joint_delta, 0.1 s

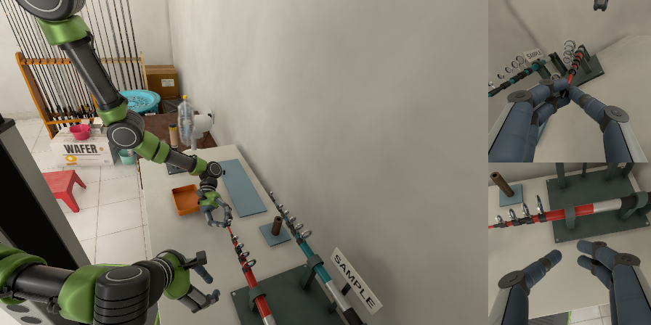R joints 13 -13 116 52 -91 53, 482 -181 177, 61 16 -78, 28 -96 2, 20, tips 0 -19 145, 12 18 146, -12 17 147. L joints 13 8 51 65 -90 -67, 504 82 79, 53 -85 5, -65 -44 -62, 0, tips 0 6 145, 12 -10 146, -12 -5 146. Torso joints 707. Base. Camera 512 -446 747, 5 79 -61, 100 0 9

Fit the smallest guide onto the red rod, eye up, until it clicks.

R500500500500500500501t500500500i500500500m500500500 L496499501502511485501t500493497i500514494m500502499 B500500500
